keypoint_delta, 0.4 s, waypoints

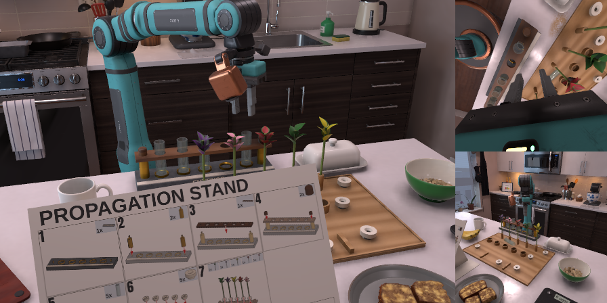R 37 382 1072, 6 100 -1, 85 -6 -53, 34. Camera 582, 0 42 91, 100 1 0

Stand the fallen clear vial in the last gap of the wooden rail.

R490454363524503481534488567
